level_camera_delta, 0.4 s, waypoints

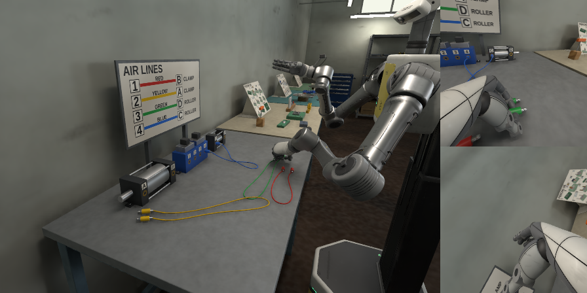R 325 34 1385, -94 -17 -29, -28 -3 96, 104, tips 9 -10 133, 25 112 135, 7 113 135, -11 113 131. L 316 471 1124, 27 81 52, 89 0 -46, 1, tips 18 -37 121, 19 -62 123, 7 -47 74, -11 -43 66. Base. Camera 490, 0 35 94, 100 -1 0

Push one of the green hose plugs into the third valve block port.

R500500500500500500500i500500500r500500500 L448472491508470499499t502483493i503516491m500500496r500498495 B500500500
